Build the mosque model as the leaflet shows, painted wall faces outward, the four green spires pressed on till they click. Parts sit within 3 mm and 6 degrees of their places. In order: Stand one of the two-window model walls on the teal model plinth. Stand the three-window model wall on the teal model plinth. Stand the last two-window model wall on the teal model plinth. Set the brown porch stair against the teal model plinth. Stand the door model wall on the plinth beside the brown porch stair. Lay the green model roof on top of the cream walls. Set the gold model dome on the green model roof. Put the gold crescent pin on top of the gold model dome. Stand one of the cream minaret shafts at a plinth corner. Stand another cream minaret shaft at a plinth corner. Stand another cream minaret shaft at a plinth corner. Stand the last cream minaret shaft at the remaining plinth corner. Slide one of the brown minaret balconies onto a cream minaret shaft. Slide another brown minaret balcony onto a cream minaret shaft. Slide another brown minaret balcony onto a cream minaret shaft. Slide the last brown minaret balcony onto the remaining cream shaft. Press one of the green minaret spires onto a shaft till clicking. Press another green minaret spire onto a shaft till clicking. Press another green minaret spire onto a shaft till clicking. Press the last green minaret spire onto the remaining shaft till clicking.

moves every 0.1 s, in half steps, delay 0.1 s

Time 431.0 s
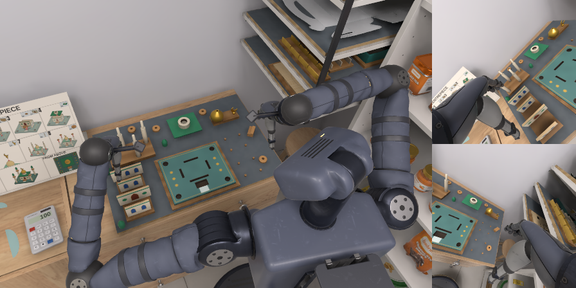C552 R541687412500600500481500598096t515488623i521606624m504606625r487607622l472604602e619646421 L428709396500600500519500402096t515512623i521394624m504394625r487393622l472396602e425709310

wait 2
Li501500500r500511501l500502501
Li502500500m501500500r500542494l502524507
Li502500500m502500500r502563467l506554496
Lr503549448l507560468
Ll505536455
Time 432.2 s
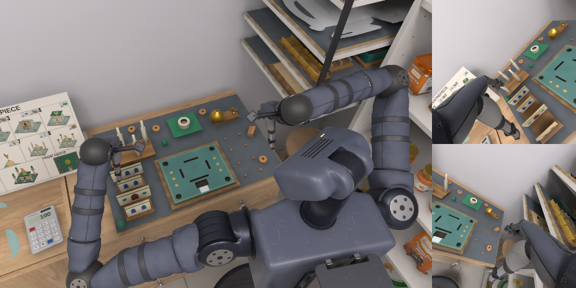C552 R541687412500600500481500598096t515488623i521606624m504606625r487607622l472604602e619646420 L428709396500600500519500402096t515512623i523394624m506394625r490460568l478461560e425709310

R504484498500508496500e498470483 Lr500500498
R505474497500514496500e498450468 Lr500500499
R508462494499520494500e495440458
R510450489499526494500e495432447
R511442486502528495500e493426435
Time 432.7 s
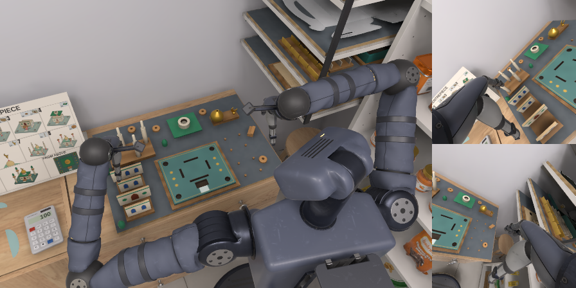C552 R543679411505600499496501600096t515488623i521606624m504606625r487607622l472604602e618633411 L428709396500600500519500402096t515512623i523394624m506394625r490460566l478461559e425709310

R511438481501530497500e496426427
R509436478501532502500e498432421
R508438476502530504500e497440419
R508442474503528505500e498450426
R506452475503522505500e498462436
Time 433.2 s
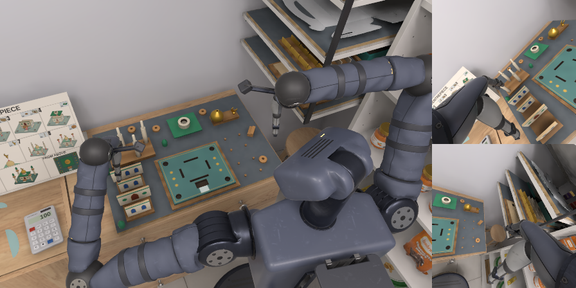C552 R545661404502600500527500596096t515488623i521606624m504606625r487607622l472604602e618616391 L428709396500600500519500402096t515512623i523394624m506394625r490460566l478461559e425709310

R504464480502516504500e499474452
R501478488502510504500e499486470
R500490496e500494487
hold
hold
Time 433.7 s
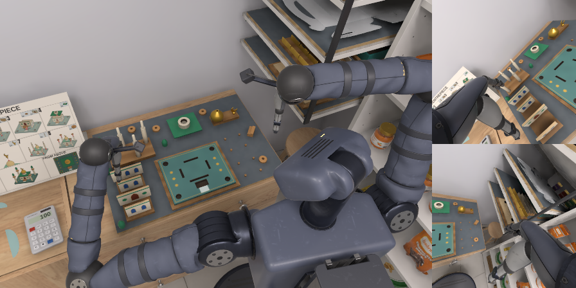C552 R545657402500600500532500595096t515488623i521606624m504606625r487607622l472604602e618612383 L428709396500600500519500402096t515512623i523394624m506394625r490460566l478461559e425709310

hold
hold
B499500495
B496500483
B493500469
R504500500 L504498500 B491500456
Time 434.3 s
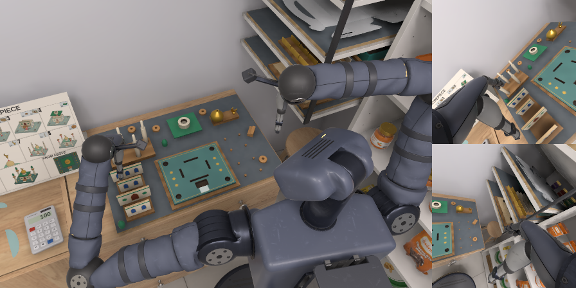C552 R551657401500600500538500592096t515488623i521606624m504606625r487607622l472604602e621612379 L434709403500600500513500401096t515512623i523394624m506394625r490460566l478461559e425709315

B489501445
L504498503 B486501436
R502500499 B485501430
R501498497500502500500 B484501427
R501498497 B484501426
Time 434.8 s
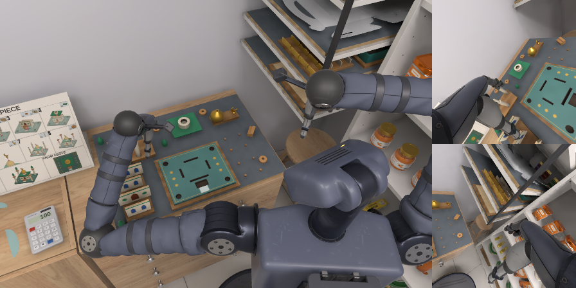C552 R572657393500600500561500579096t515488623i521606624m504606625r487607622l472604602e634612356 L460709425500600500487500401096t515512623i523394624m506394625r490460566l478461559e428709341

B485501428
B486501432
B487501440
B489501450
B491500462
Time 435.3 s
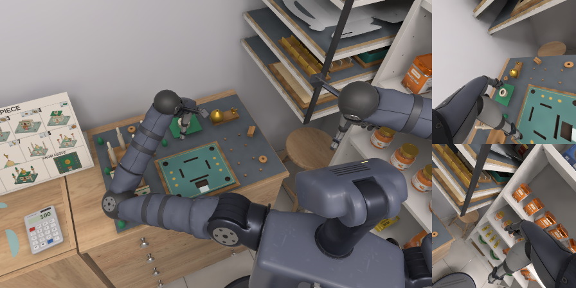C552 R589657381500600500577500563096t515488623i521606624m504606625r487607622l472604602e641612330 L487709438500600500465500406096t515512623i523394624m506394625r490460566l478461559e437709365

R498500501 L497500499 B494500475
B498500488
R497500504500498500500 L497502499
L498502501
hold
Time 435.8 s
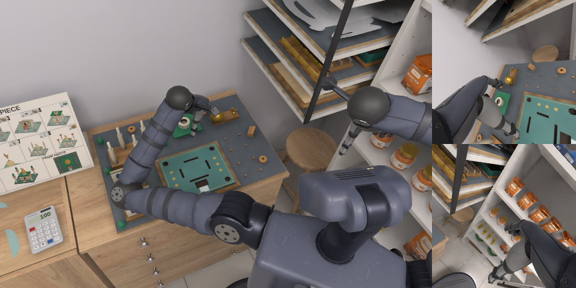C552 R591657380500600500579500561096t515488623i521606624m504606625r487607622l472604602e641612325 L490709439500600500462500408096t515512623i523394624m506394625r490460566l478461559e440709369

hold
R501500497
hold
hold
L488496497500496500500t500498501i500504501m500502500
L471494494502490499500t500490501i500514501m500511500
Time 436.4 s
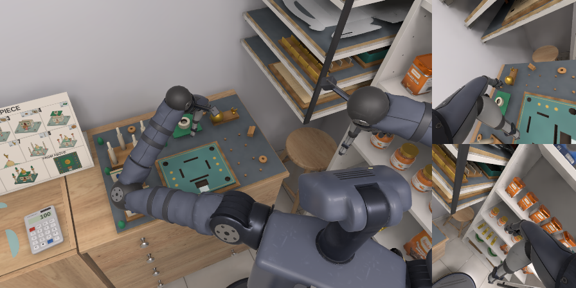C552 R591657380500600500579500562096t515488623i521606624m504606625r487607622l472604602e641612325 L489709439500600500463500407096t515512623i523396625m506394625r490460566l478461559e440710369

L446504488502484499500t500489501i500514501m500512500
L424518485502478499500t500487501i501511500m500512500
L410530483502472499500t500488500i501511500m500512500
L406536481503470501500t500488500i500511500m500512500
L408540475503470501500t500489500i500511500m500512500e513552449
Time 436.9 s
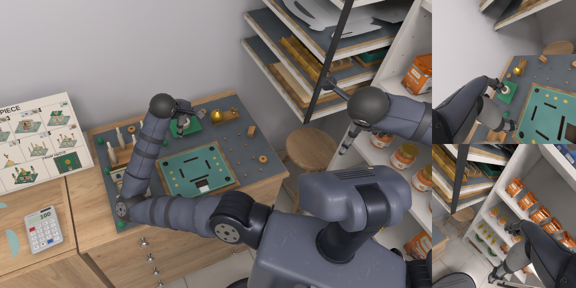C552 R591657380500600500579500562096t515488623i521606624m504606625r487607622l472604602e641612325 L471713436501600502481503402065t515494625i524416626m506413625r490460566l478461559e443725361

L411540467503470501500t500489500i500512500m500512500e506536433
L414540459503470501500t500490500i500512500m500512500e508534429
L419538450504470503500t500491500i500513500m500512500e518540436
L424540443504470503500t500490500i500507500m500511500e528546438
L430540436501470502500t500490500i500504500m500505500e531544439
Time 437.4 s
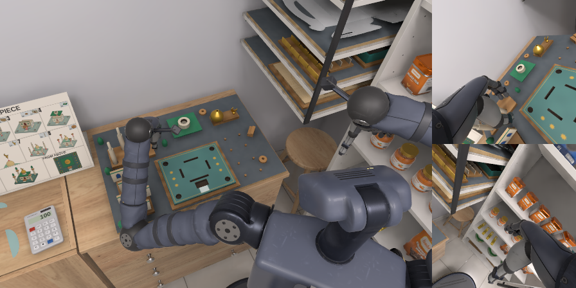C552 R591657380500600500579500562096t515488623i521606624m504606625r487607622l472604602e641612325 L448724425500600506510506401030t515478625i524435626m506432626r490460566l478461559e448736343

L434538432501470502500t500497499i499503499m500502499e534540437
L438538430503470501500t501487496i499508497m500508497r500499498l501499499e537536438
L444540434503474501500t500497499i500502499m500502499r500499500l501500500
L453540443501478502500t501490498i500504499m500504499r500500498l500499499
L472538465501486502500t501485495i499506498m500505498r500500497l500500497
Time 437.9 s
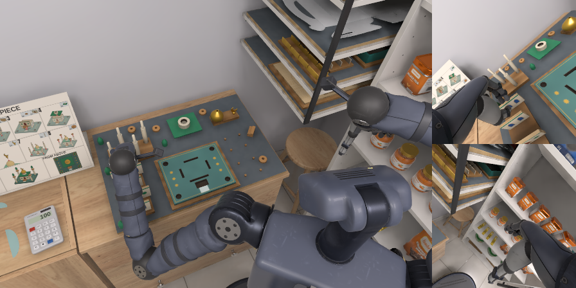C552 R591657380500600500579500562096t515488623i521606624m504606625r487607622l472604602e641612325 L431735407498600508535508407011t516466623i523441624m506440624r490459565l479461559e458746327

L490534489i499506498m500506498
L500520500t499510503i501493502m500495502r500500502l500500502
Lr500500502l500501502
L500500500r500500502l500500502
Lr500500501l500500501
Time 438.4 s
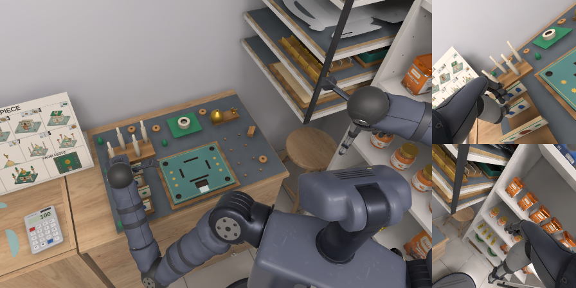C552 R591657380500600500579500562096t515488623i521606624m504606625r487607622l472604602e641612325 L428740404497600508539509408015t515468624i524438625m506438625r490460565l479461558e461748325

L500502500
L500510500
L499520498
L499530498
L500534500
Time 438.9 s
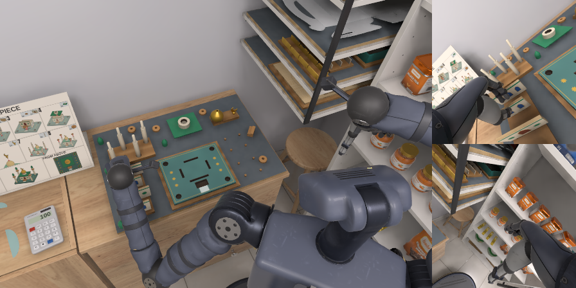C552 R591657380500600500579500562096t515488623i521606624m504606625r487607622l472604602e641612325 L428743404497600508539509408017t515469624i524437625m506437625r490460566l478461559e464750323

L500530500
L500520500
L500510500
hold
hold
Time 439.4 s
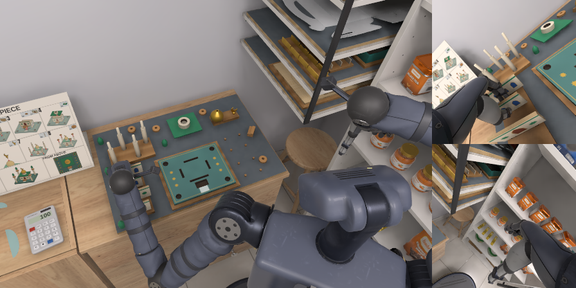C552 R591657380500600500579500562096t515488623i521606624m504606625r487607622l472604602e641612325 L428749404497600508539509408017t515469624i524437625m506437625r490460566l478461559e466752322

Lt500497500i500504500m500503500
Lt500496500m500504500
Lt500496500i500505500m500504500
Lt500496500i500505500m500504500
L502500499498500501500t500496500i500505500m500504500
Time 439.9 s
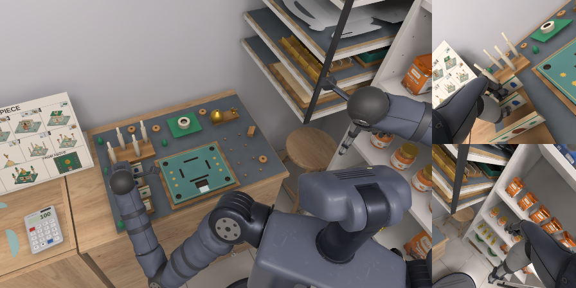C552 R591657380500600500579500562096t515488623i521606624m504606625r487607622l472604602e641612325 L428749404497600508539509408007t515465624i524443625m506442625r490460566l478461559e466752322

Lt500496500i500505500m500504500
Lt499500500i500503500m500504500
Lm501500500
L500500500t500494498i499503499m500501499
Lt501489497i498504498m500502498r500500497l501499498
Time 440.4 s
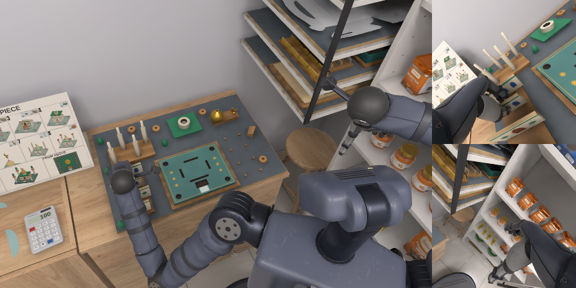C552 R591657380500600500579500562096t515488623i521606624m504606625r487607622l472604602e641612325 L428749404496600507539508408004t515464624i524446626m506445625r490460566l478461559e466751322

L500498500t501487496i498506498m500505498
L500486500r500500497l501500497
L500468500r500500497l500500498
L503450501500504500500i499507497l500500498
L508440503500510500500m499505497r500500497l500500498
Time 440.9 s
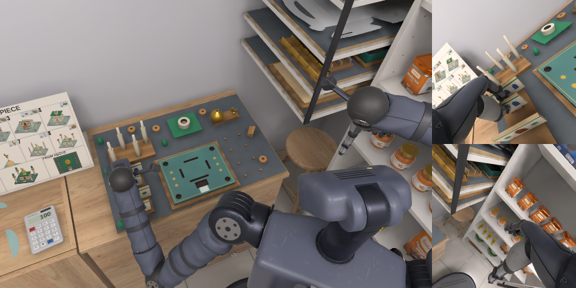C552 R591657380500600500579500562096t515488623i521606624m504606625r487607622l472604602e641612325 L428743404496600508538508408002t515462624i524446626m507445625r490460561l479460556e462749324

L521452508500520500500
L532472511500530500500t502489496i498505498r500499497l500499498
L536490511500536500500
L536500511500538500500r499499498l500499498
L535502512500538500500
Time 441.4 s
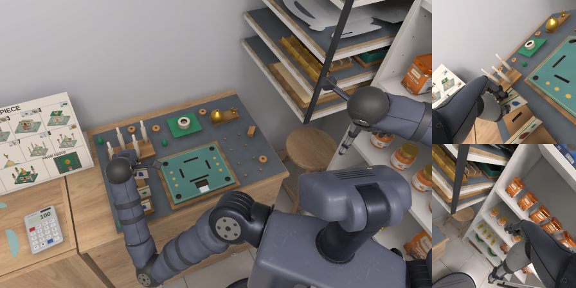C552 R591657380500600500579500562096t515488623i521606624m504606625r487607622l472604602e641612325 L437736407498600508508508401002t515462624i524446626m506445625r490459557l478459552e458746327

L536502514499538498500
L536502514499538498500i499506498r500499499l500499499
L535502512502536499500
L536502511502536499500
L537502513499536498500
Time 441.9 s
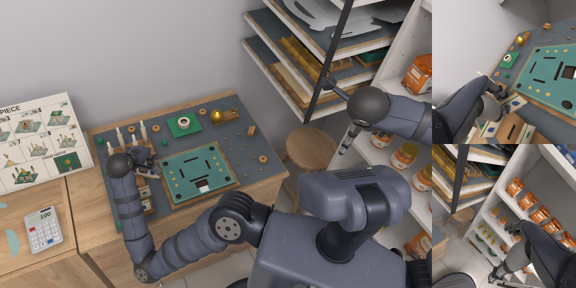C552 R591657380500600500579500562096t515488623i521606624m504606625r487607622l472604602e641612325 L447737411502600508473508404001t515462624i524446626m506445625r490458556l478458551e456744329

L536502514499538498500
L535502512500538500500e483484506
L536502511500536500500e477474498
L536502511500536500500e478478506
L536502514502538499500e484486519
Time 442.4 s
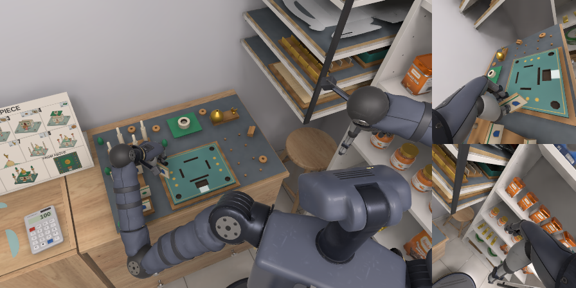C552 R591657380500600500579500562096t515488623i521606624m504606625r487607622l472604602e641612325 L456738414504600507444508417001t515462624i524446626m506445625r490458556l478458551e451739332

L536502514501538497500
L536502514499536498500
L536502511500536500500
L536502511500536500500
L536502511500536500500
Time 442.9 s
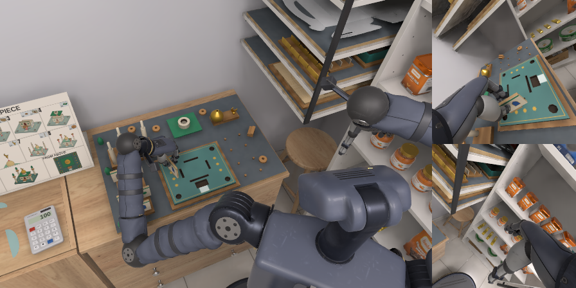C552 R591657380500600500579500562096t515488623i521606624m504606625r487607622l472604602e641612325 L466738417507600505419508442001t515462624i524446626m506445625r490458556l478458551e447736339

L533506513500534500500
L528512511500530500500
L519520507499518498500
L507526501
L502520499
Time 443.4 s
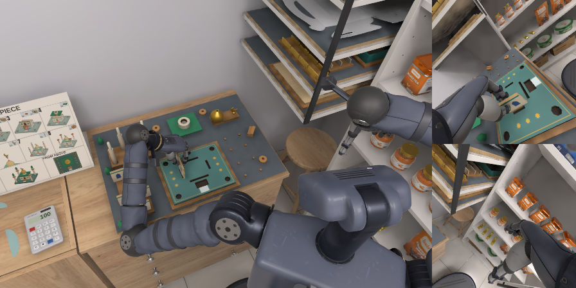C552 R591657380500600500579500562096t515488623i521606624m504606625r487607622l472604602e641612325 L472743420508600503409508460001t515462624i524446626m506445625r490458556l478458551e446734344

L499508498502500499500
hold
hold
hold
L501500502499498503500
hold
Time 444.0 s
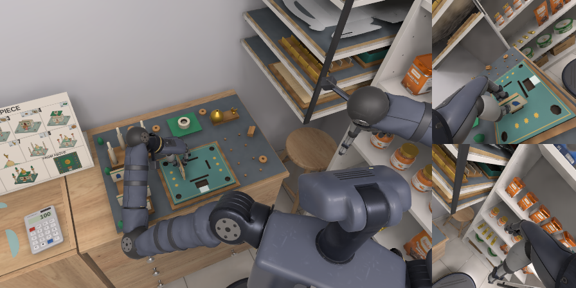C552 R591657380500600500579500562096t515488623i521606624m504606625r487607622l472604602e641612325 L472744420507600503409508460001t515462624i524446626m506445625r490458556l478458551e447735343

L503502501499498503500
L503504501499498503500
L501506502498498501500
L500508500
L500510500
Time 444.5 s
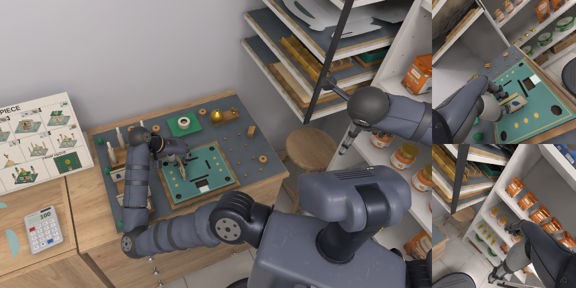C552 R591657380500600500579500562096t515488623i521606624m504606625r487607622l472604602e641612325 L472745420506600502409506458001t515462624i524446626m506445625r490458556l478458551e447735343

L500512500
L500512500
L500510500
hold
hold
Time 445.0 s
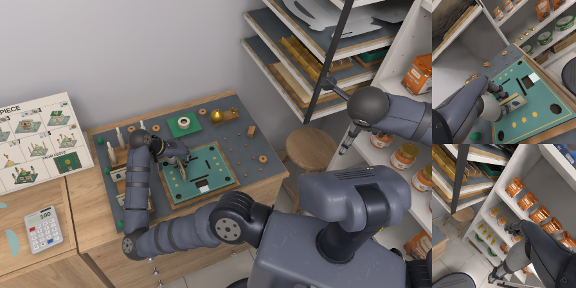C552 R591657380500600500579500562096t515488623i521606624m504606625r487607622l472604602e641612325 L472748420506600502409507458001t515462624i524446626m506445625r490458556l478458551e447736342

hold
Lt501495499i499504499m500502499
Lt500499500i500501500m500501500
Lt500501500i500498500m500499500
Lt500502500i500497500m500497500
Lt500503500i500496500m500496500
Lt500506500i500492500m500494500r500501502l500501501
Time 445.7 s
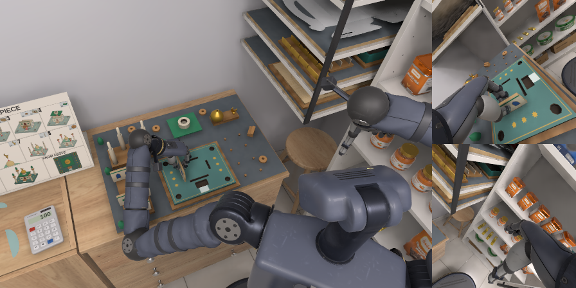C552 R591657380500600500579500562096t515488623i521606624m504606625r487607622l472604602e641612325 L472748420506600502409506458008t515465624i524443626m506442625r490458556l478458551e447736342

Lt500504500i500494500r500503503l501502505
L502500499r500501506l500501503
Lr500500504l501502503
Lr500501503l501502503
L500490500r500500502
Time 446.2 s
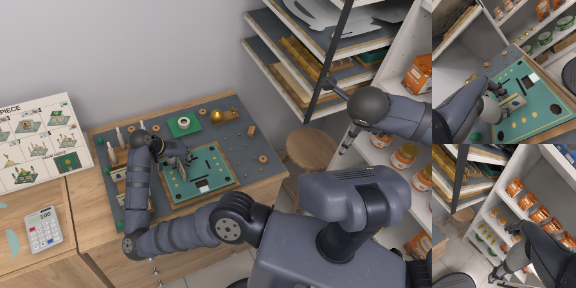C552 R591657380500600500579500562096t515488623i521606624m504606625r487607622l472604602e641612325 L473748420506600502409506458017t515469624i524437626m506438625r490460562l478461556e447736342

L500470500r500500502
L500444500r500500502l500500501
L499420498r500500502l500500501e474456519
L500402500e464438522
L502394499501500502500l500499501e470438534
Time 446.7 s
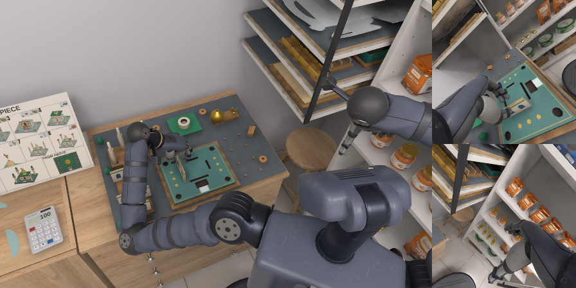C552 R591657380500600500579500562096t515488623i521606624m504606625r487607622l472604602e641612325 L472731420506600502409506458017t515469624i524437626m506438625r490460565l479462558e442727347

L502394499499500503500e477444544
L503398501498500505500
L503416501497500508500
L502438499497500508500
L500464500
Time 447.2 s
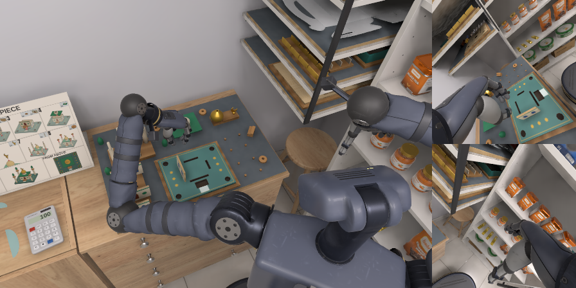C552 R591657380500600500579500562096t515488623i521606624m504606625r487607622l472604602e641612325 L473708420501600501409502458017t515469624i524437626m506438625r490460566l478461559e438713358

L500486500498500501500
L500498500498500501500
hold
hold
hold
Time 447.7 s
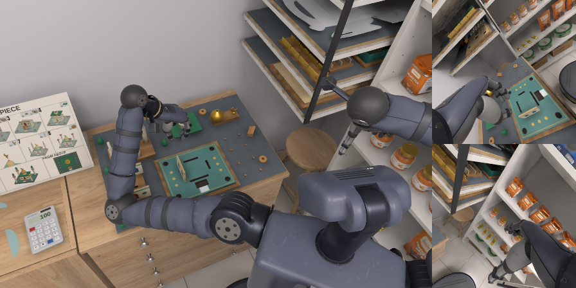C552 R591657380500600500579500562096t515488623i521606624m504606625r487607622l472604602e641612325 L473705420500600500409500458017t515469624i524437626m506438625r490460566l478461559e437712359

L503500501
L504498505
L509496509501500502500
L514496511e503494516
L517494512502500504500e504496518
L519492516502502504500e503492521
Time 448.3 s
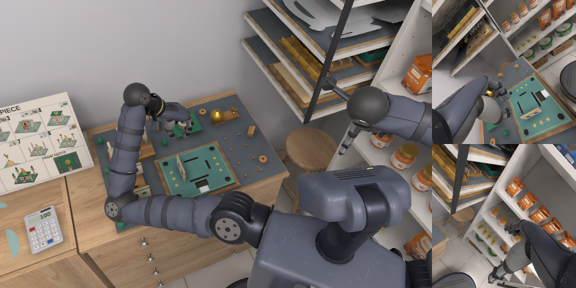C552 R591657380500600500579500562096t515488623i521606624m504606625r487607622l472604602e641612325 L475704422499600500409499458017t515469624i524437626m506438625r490460566l478461559e438710362

L522490518502502504500e502486523
L526488521503500505500e504486527
L526486523505498506500e507486528
L526484523505498506500e507482528
L528482522504498509500e504476527
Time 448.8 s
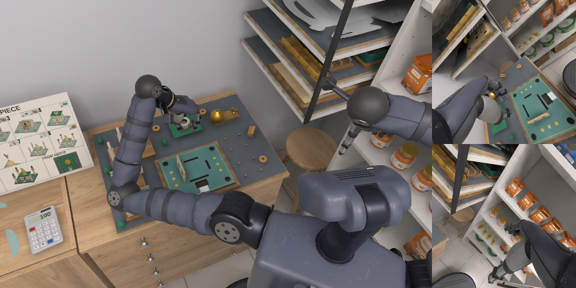C552 R591657380500600500579500562096t515488623i521606624m504606625r487607622l472604602e641612325 L482701428493600503409495458017t515469624i524437626m506438625r490460566l478461559e439706369

L526478523505496511500e505472529
L526474523508494512500e503468525
L524474522510494511500e504464522
L518472520508492512500e502460517
L514470520511488513500e502454514
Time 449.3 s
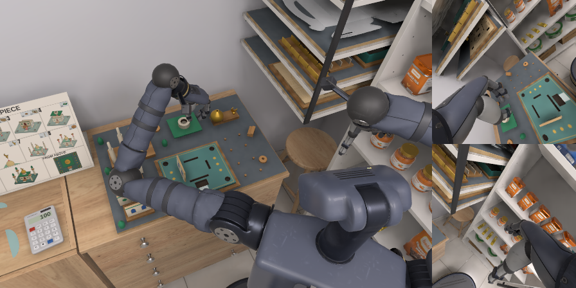C552 R591657380500600500579500562096t515488623i521606624m504606625r487607622l472604602e641612325 L487695434483598508412488454017t515469624i524437626m506438625r490460566l478461559e440696375

L509468518511486515500e500456509
Re499502498 L502466517511484515500e499454503
L493466514512482512500
L485466511515480513500
L477466509515476513500e494454483
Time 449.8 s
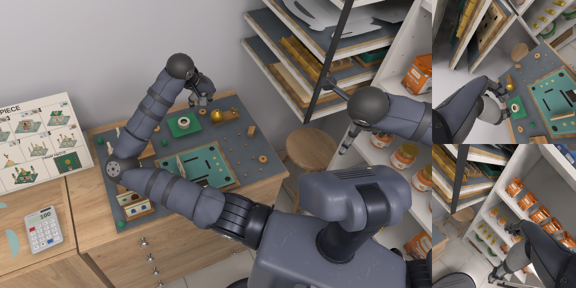C552 R591657380500600500579500562096t515488623i521606624m504606625r487607622l472604602e641612325 L487686439468594514422483440017t515469624i524437626m506438625r490460566l478461559e439683375

L468466507514474511500e490454469
L457466503515472508500e489462463
L449470500515470508500e489466459
L442474495514468507500e487470451
L433476490515466504500
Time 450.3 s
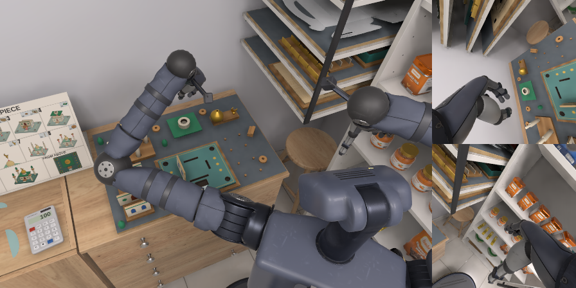C552 R591657380500600500579500562096t515488623i521606624m504606625r487607622l472604602e641612325 L475677440456588517443486419017t515469624i524437626m506438625r490460566l478461559e436673365

L426482484514464502500e487488440
L421488478513464500500e488494437
L419496474513464496500e488506437
L417504471513466494500e489514435
L416514469512466492500e490524438
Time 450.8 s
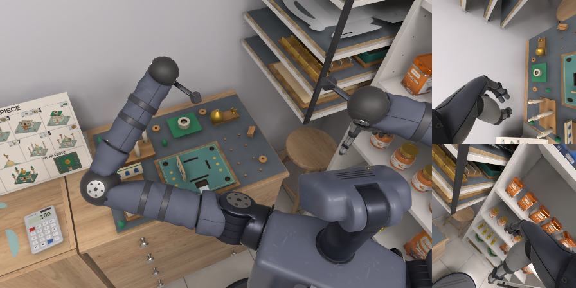C552 R591657380500600500579500562096t515488623i521606624m504606625r487607622l472604602e641612325 L454674435452587512473499404017t515469624i524437626m506438625r490460566l478461559e433673348

L419522466510466489500e493532444
L424532466509468487500e495538443
L430540465509470487500e498540445
L435546467508472485500e499550452
Re500500500 L442554468506474484500e502552457
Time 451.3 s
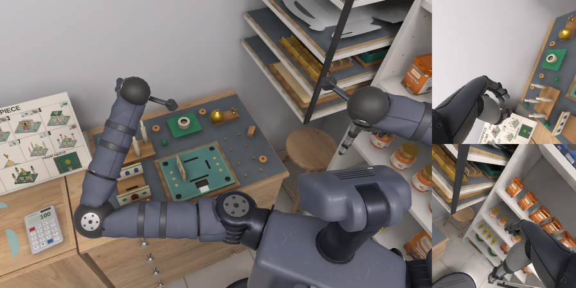C552 R591657380500600500579500562096t515488623i521606624m504606625r487607622l472604602e641612325 L434682425460591507503509400017t515469624i524437626m506438625r490460566l478461559e432684332

L452560470505478482500e506552462
L461562474505480482500e507556463
L470564479505482482500e509556472
L476564483505484482500e511556477
L484562485505486482500e513556481
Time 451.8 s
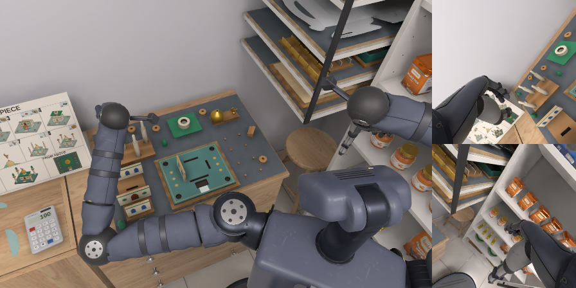C552 R591657380500600500579500562096t515488623i521606624m504606625r487607622l472604602e641612325 L423699418475597506524512404017t515469624i524437626m506438625r490460566l478461559e434699324

L490560489503488483500e513548485
L497558493501490484500e512544488
L500552496502490486500e512542492
L504544498503492488500e512538492
L504538500504494489500e512532497
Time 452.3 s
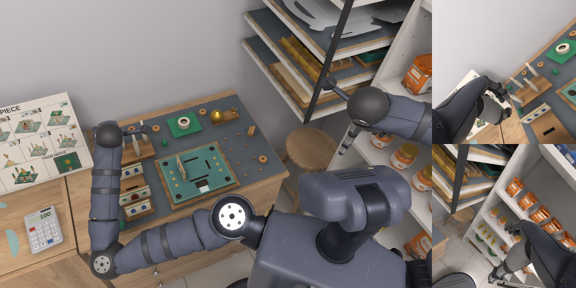C552 R591657380500600500579500562096t515488623i521606624m504606625r487607622l472604602e641612325 L422715416489599507536510407017t515469624i524437626m506438625r490460566l478461559e438711321

L504532500502496490500e510526497
L504526500501498493500e507518501
L504518500500498496500e504514500
L503510501e503510501
hold
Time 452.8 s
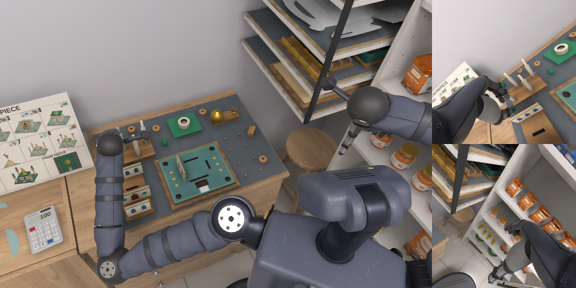C552 R591657380500600500579500562096t515488623i521606624m504606625r487607622l472604602e641612325 L423723416496600508539509409017t515469624i524437626m506438625r490460566l478461559e439716320

L500500500
hold
hold
L502488499501500497500
L502482499
L502516499
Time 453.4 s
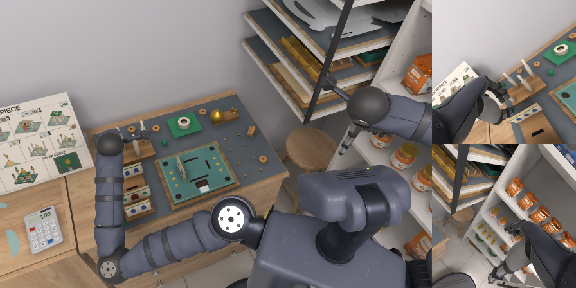C552 R591657380500600500579500562096t515488623i521606624m504606625r487607622l472604602e641612325 L423721416497600508540509409017t515469624i524437626m506438625r490460566l478461559e439715321

L502558499
L500576500e519528475
L500574500e520530482
L502558499e515524486
L502538499
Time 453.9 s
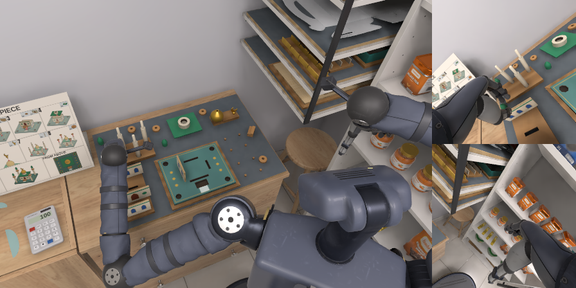C552 R591657380500600500579500562096t515488623i521606624m504606625r487607622l472604602e641612325 L423738416497600508540508409017t515469624i524437626m506438625r490460566l478461559e443721316

L500516500
L500504500
hold
hold
L500510500
L500520500
